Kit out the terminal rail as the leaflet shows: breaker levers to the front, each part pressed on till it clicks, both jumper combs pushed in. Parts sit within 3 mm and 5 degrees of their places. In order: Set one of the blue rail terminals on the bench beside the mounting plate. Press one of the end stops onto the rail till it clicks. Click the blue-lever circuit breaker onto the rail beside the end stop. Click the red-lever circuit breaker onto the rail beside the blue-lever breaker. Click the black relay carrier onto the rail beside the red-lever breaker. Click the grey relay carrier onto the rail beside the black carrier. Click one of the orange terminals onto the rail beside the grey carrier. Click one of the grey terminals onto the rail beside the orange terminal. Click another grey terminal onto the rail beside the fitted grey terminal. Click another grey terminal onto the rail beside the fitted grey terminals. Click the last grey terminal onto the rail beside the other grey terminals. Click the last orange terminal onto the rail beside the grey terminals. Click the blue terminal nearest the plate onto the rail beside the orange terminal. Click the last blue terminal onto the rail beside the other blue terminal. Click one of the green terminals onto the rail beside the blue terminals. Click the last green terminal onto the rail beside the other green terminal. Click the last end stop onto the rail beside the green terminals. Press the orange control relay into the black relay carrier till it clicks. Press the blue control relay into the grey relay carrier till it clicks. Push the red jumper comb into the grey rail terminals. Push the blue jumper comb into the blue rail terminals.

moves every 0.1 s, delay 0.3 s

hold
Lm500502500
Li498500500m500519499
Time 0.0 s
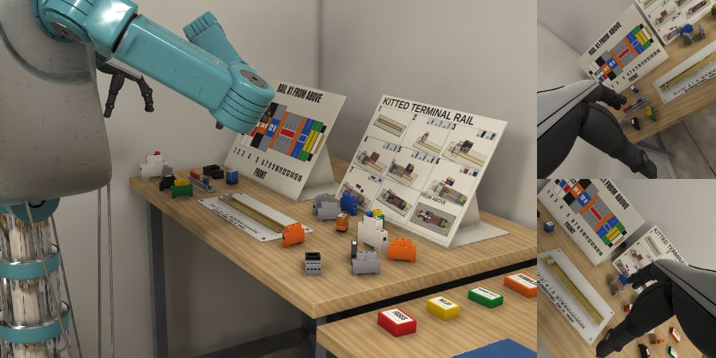C516 R486579647500600500576500565096t515488623i521606624m504606625e489554564 L417582693500600500424500435096t515512623i521394624m504394625e350587672

Li496500500m500544485
Li495500500m501556462
Li496500500m502544456
Lm502520467
hold
Lm500502493
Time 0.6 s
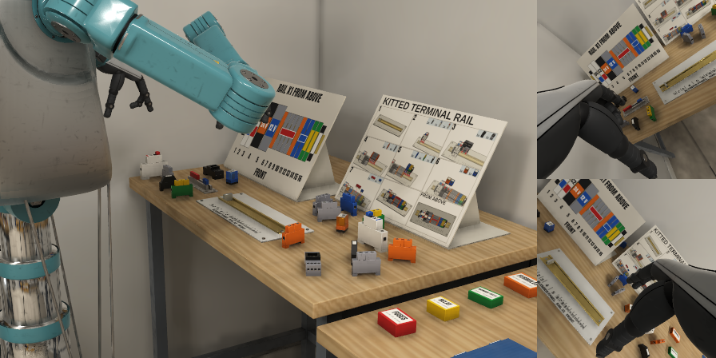C516 R486579647500600500576500565096t515488623i521606624m504606625e489554564 L417582694500600500424500435072t515512623i516395624m505454587e350587672

Lm500500495
Lm500500496 B500501498
B501503493
B502506486
B503509479
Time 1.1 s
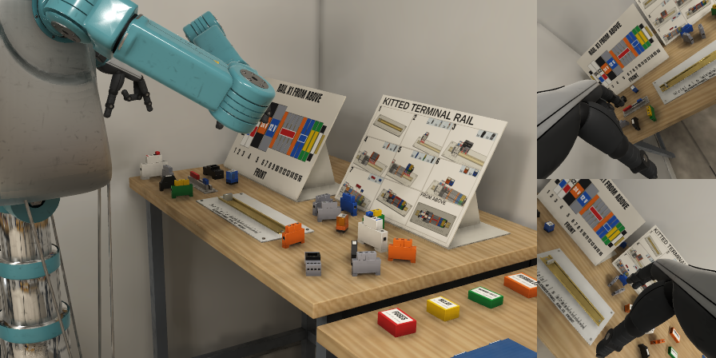C516 R486579647500600500576500565096t515488623i521606624m504606625e489554564 L417582693500600500424500435072t515512623i516395624m506456575e350587672

B504511472
B505514466
B506517459
B507519453
B508521448
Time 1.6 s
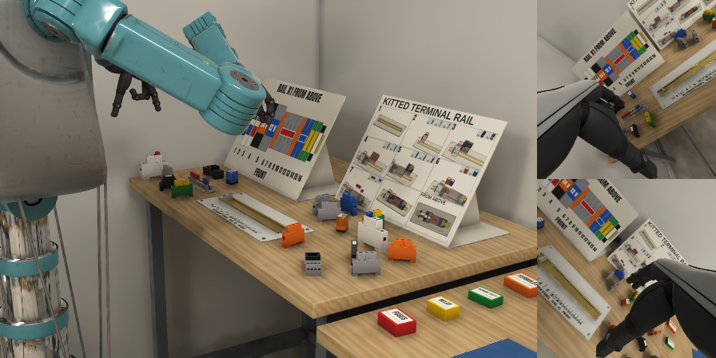C516 R488579642500600500581500558096t515488623i521606624m504606625e484554559 L423582695500600500418500442072t515512623i516395624m506456574e355587680

B509523443
B510525438
B510527434
B511529430
B512530427
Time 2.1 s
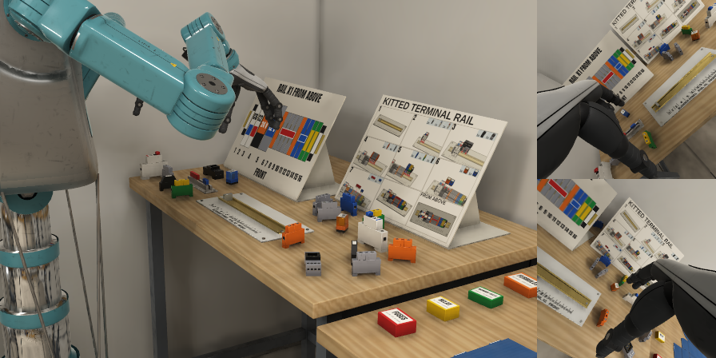C516 R491579629500600500593500537096t515488623i521606624m504606625e469554551 L441582696500600500407500463072t515512623i516395624m506456574e369587695

B512530424
B513531422
B513532420
B513533419
B513533419
